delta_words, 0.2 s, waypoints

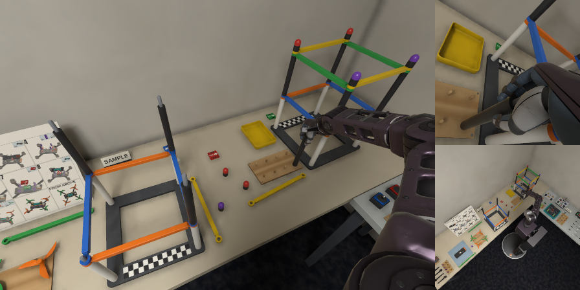R 319 561 548, 0 100 0, 2 0 100, 16, tips 12 23 105, 20 51 105, 5 52 106, -8 34 55, -18 32 50. Base. Head -23 47. Camera 1479, 0 73 68, 100 0 0

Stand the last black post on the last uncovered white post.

R right 0 close 16t502513496i499496499m500494497r500500497l501500498 E500501
